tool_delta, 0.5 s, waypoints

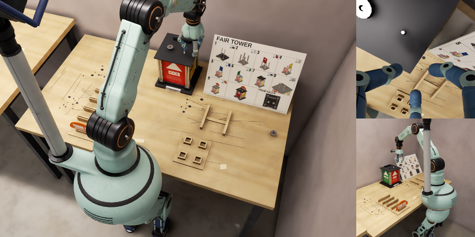R 43 972 1047, -1 100 1, 95 1 -31, 43, tips 0 -30 146, 26 15 146, -26 15 146. Base. Camera 1252, -2 82 57, 100 2 0

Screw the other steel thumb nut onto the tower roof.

R438680561499500431499t500501500i500500500m500500500 B500500500
